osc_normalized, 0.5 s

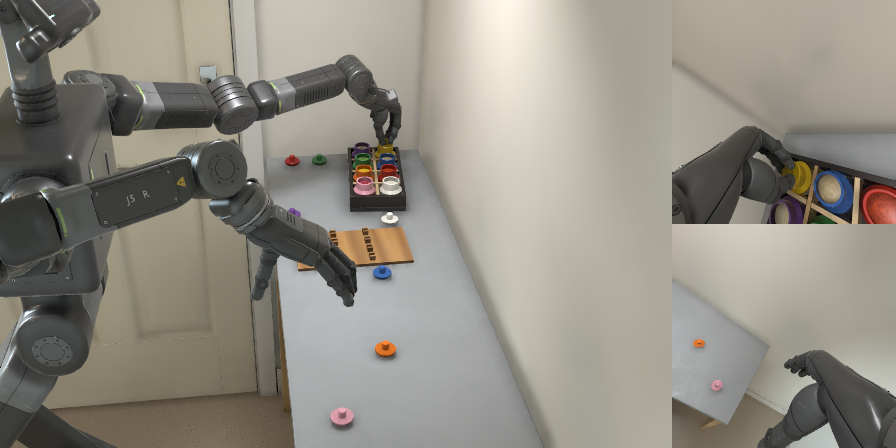R 379 -330 339, 0 0 -100, 100 0 0, 96, tips 15 -12 123, 21 106 124, 4 106 125, -13 107 122, -28 104 102. L 611 612 82, -1 3 -100, -75 -67 -1, 4, tips 15 -37 124, 24 -54 125, 6 -57 126, -10 -43 56, -22 -42 51. Base. Camera 360 -1267 1030, 6 84 -53, 100 -7 -1

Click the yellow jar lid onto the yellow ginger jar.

[0.011, 0.009, -0.001, 0.000, 0.000, 0.000, -1.00, 0.000, 0.000, 0.000, 0.000, 0.000, 0.000, 0.000, 0.000, 0.000, 0.000, 0.000, 0.000, 0.000, 0.000, 0.000, 0.012, 0.007, 0.113, 0.000, 0.000, 0.000, 0.88, -0.014, 0.109, 0.035, 0.010, -0.051, 0.017, 0.001, -0.060, 0.021, 0.000, 0.000, 0.000, 0.000, 0.000, 0.000, 0.000, 0.000, 0.000]
